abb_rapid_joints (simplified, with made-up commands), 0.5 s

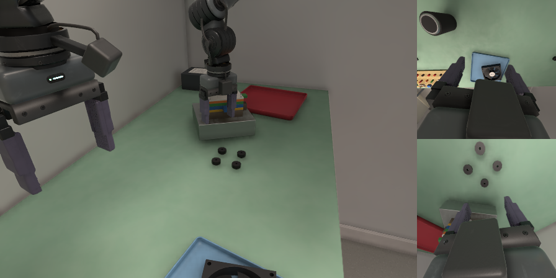R joints 67 25 -106 109 -71 -28 21, 315 -87 124, 0 1 -100, 47 88 1, 78. L joints -58 86 42 139 -80 -14 135, 251 390 269, 0 0 -100, 0 -100 0, 94. Torso joints 744. Base. Camera -49 531 453, 47 -73 -50, -84 -54 -2
T_ROB_R: MoveAbsJ [67.0,25.1,-106.1,109.4,-71.4,-28.4,20.6], v10, fine, tool0;
T_ROB_R: g_MoveTo 78.0;
T_ROB_L: MoveAbsJ [-58.4,86.5,41.9,138.6,-80.3,-13.6,134.7], v10, fine, tool0;
T_ROB_L: g_MoveTo 94.0;
Set_torso [744.2];
Set_base [0.0,0.0,0.0];

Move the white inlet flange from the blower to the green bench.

T_ROB_R: MoveAbsJ [79.0,39.7,-106.9,117.9,-71.9,-18.7,25.9], v300, fine, tool0;
T_ROB_L: MoveAbsJ [-58.4,86.6,41.8,138.6,-80.2,-13.6,134.9], v10, fine, tool0;
